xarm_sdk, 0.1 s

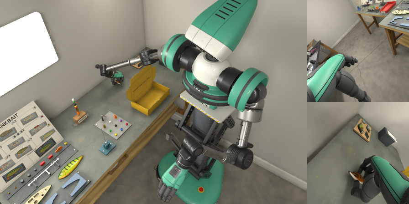R 106 -715 12, 0 2 -100, -100 -7 0, 10, tips 18 29 106, 18 64 108, 6 44 65, -10 41 58, -21 40 53. L 499 194 281, 0 0 -100, -100 0 0, 96, tips 15 12 123, 21 -106 124, 4 -106 125, -13 -107 122, -28 -104 102. Base. Camera 811 474 1230, -45 -51 -73, -72 69 -4
right.set_servo_cartesian([106.1, -715.1, 11.7, -179.9, 1.3, -85.8])
right.set_gripper_position(87)
right.move_thumb(17.6, 28.9, 106.2)
right.move_index(18.2, 63.8, 108.3)
right.move_middle(6.3, 43.5, 65.4)
right.move_ring(-9.5, 40.7, 57.8)
right.move_little(-21.3, 40.4, 52.8)
left.set_servo_cartesian([499.0, 194.3, 281.0, 179.9, 0.0, -90.0])
left.set_gripper_position(850)
left.move_thumb(15.0, 12.0, 123.1)
left.move_index(21.1, -105.7, 124.2)
left.move_middle(4.0, -106.2, 125.3)
left.move_ring(-12.6, -106.9, 121.5)
left.move_little(-28.1, -104.4, 102.2)
base.move(0.0, 0.0, 0.0)

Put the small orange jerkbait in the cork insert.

right.set_servo_cartesian([73.6, -723.2, 35.1, -178.2, 3.2, -70.7])
right.set_gripper_position(0)
right.move_thumb(18.0, 30.2, 104.7)
right.move_index(18.8, 58.3, 106.3)
right.move_middle(6.3, 43.5, 63.7)
right.move_ring(-10.1, 41.3, 57.0)
right.move_little(-21.1, 40.7, 52.1)
left.set_servo_cartesian([498.5, 194.8, 281.2, 180.0, 0.0, -90.0])
base.move(0.1, 0.1, 0.0)
